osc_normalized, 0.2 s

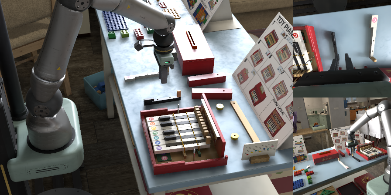R 460 106 86, 0 -1 -100, 1 100 -1, 18. Base. Camera 122 -1170 1059, 17 76 -63, 98 -22 -1

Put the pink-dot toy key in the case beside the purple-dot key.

[-0.011, 0.287, -0.016, 0.009, -0.002, 0.009, 0.67, 0.000, 0.000, 0.000]
